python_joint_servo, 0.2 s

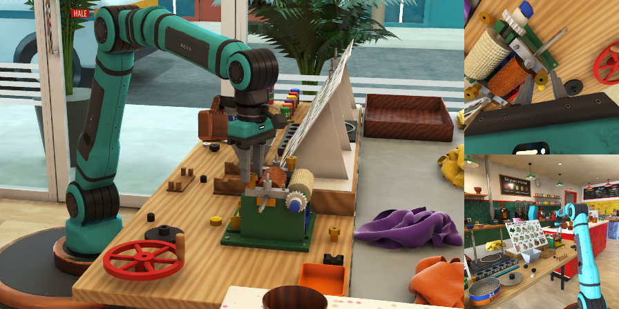R joints 45 18 80 0 82 166, 614 -544 938, 0 0 -100, -50 -86 0, 33. Base. Camera 762 -1933 1414, -13 95 -30, 99 14 1
arm.servo_j([0.777, 0.306, 1.398, -0.002, 1.431, 2.891])
arm.gripper.move(0.033)
base.move(0.000, 0.000, 0.000)

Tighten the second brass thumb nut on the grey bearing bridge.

arm.servo_j([0.778, 0.308, 1.395, 0.000, 1.437, 2.459])
arm.gripper.move(0.035)
